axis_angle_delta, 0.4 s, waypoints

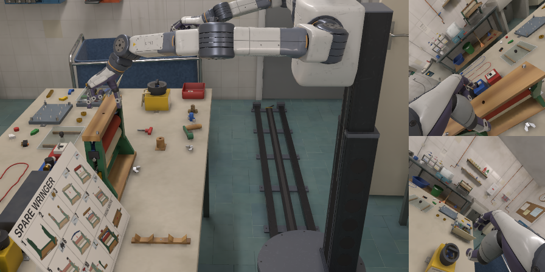R 574 -441 333, 49 -4 -87, 87 -8 50, 52, tips 15 13 124, 24 80 125, 7 80 125, -10 40 66, -22 39 59. L 765 173 285, 0 0 -100, -100 1 0, 59, tips 15 4 124, 15 -96 126, 6 -43 74, -10 -40 66, -21 -39 59. Base. Camera 348 1574 882, 6 -89 -45, -100 -5 -2

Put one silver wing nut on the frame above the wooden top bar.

right position: 0.0 0.0 0.0; thumb: 0.0 0.0 0.0; index: 0.0 0.1 0.0; middle: 0.0 0.0 0.0; ring: 0.0 0.0 0.0; little: 0.0 0.0 0.0
left position: -4.7 -0.9 0.1; rotation: 0.35 -0.36 -0.86 16.2; gripper: 3.8; thumb: 0.0 -1.4 0.0; index: 0.0 1.3 0.0; middle: 0.0 0.0 -0.1; ring: 0.0 0.0 0.0; little: 0.0 0.0 0.0
base: 0.0 0.0 0.0
